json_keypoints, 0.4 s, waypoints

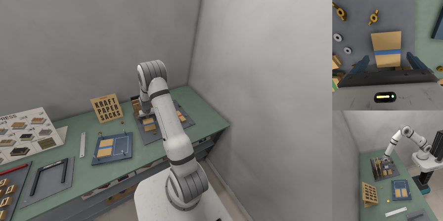R 592 5 923, -1 0 -100, 10 99 0, 109. Base. Camera -2 116 1644, 64 -29 -71, -42 -91 0
{"arm": {"points": [593.4, 5.2, 1042.7, 585.6, -59.1, 922.8, 599.1, 69.6, 922.6]}, "base": [0.0, 0.0, 0.000]}

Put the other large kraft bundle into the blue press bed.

{"arm": {"points": [592.7, 5.1, 1003.5, 584.4, -59.3, 883.6, 599.1, 69.3, 883.4]}, "base": [-0.1, 0.0, 0.000]}
